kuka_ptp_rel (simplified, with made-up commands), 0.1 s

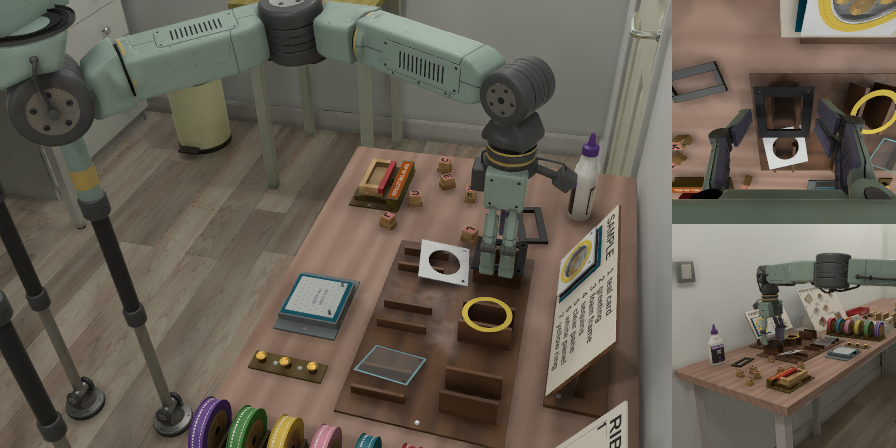R joints -43 95 95 69 83 88 -25, 850 94 753, 0 0 -100, -1 -100 0, 80. Torso joints 560. Base. Camera 906 -689 1391, -29 74 -61, 95 31 -7

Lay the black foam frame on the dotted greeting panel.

PTP_REL {A1 -0.02, A2 -0.12, A3 0.08, A4 0.04, A5 0.08, A6 -0.12, A7 -0.02}
